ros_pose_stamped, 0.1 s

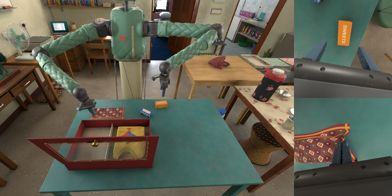R 708 -261 18, 1 25 -97, -1 -97 -25, 2. L 624 285 161, 0 0 -100, -100 0 0, 80. Base. Camera 1502 96 813, -77 6 -63, 5 100 3
right_pose: {position: {x: 0.7081, y: -0.2610, z: 0.0180}, orientation: {x: -0.992, y: 0.003, z: -0.002, w: 0.128}}
right_gripper: {position: 0.0017}
left_pose: {position: {x: 0.6238, y: 0.2852, z: 0.1608}, orientation: {x: -0.706, y: 0.708, z: -0.002, w: 0.001}}
left_gripper: {position: 0.0802}
base: {forward: 0.0000, left: 0.0000, turn_left: 0.000}

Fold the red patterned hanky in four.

right_pose: {position: {x: 0.7102, y: -0.2832, z: 0.0175}, orientation: {x: -0.991, y: 0.003, z: 0.000, w: 0.134}}
right_gripper: {position: 0.0019}
left_pose: {position: {x: 0.6238, y: 0.2853, z: 0.1608}, orientation: {x: -0.706, y: 0.708, z: -0.002, w: 0.001}}
base: {forward: 0.0000, left: -0.0001, turn_left: 0.000}
